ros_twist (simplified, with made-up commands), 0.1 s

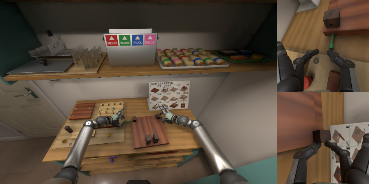R 633 -211 66, 61 46 -64, 69 9 72, 7, tips 0 -13 145, 23 102 129, 0 12 146, -23 102 129. L 609 132 43, 46 -59 -66, -88 -24 -41, 21, tips 0 20 145, 23 -102 129, 0 -19 147, -23 -98 133. Base. Head 0 41. Camera 139 0 797, 75 0 -66, 0 -100 0

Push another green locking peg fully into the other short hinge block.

right_twist: {linear: {x: 0.000, y: 0.000, z: 0.000}, angular: {x: 0.00, y: 0.00, z: 0.00}}
right_gripper: {position: 0.009}
right_thumb: {thumb_x: 0.000, thumb_y: -0.006, thumb_z: -0.010}
right_index: {index_x: 0.000, index_y: 0.000, index_z: 0.000}
right_middle: {middle_x: 0.000, middle_y: 0.000, middle_z: 0.000}
right_ring: {ring_x: 0.000, ring_y: 0.000, ring_z: 0.000}
left_twist: {linear: {x: 0.009, y: -0.028, z: 0.010}, angular: {x: 0.00, y: 0.00, z: 0.00}}
left_gripper: {position: 0.022}
left_thumb: {thumb_x: 0.000, thumb_y: 0.000, thumb_z: 0.000}
left_index: {index_x: 0.000, index_y: 0.000, index_z: 0.000}
left_middle: {middle_x: 0.000, middle_y: 0.000, middle_z: 0.000}
left_ring: {ring_x: 0.000, ring_y: 0.000, ring_z: 0.000}
cmd_vel: {linear: {x: 0.000, y: 0.000}, angular: {z: 0.00}}
head: {pan: 0.00, tilt: 0.00}
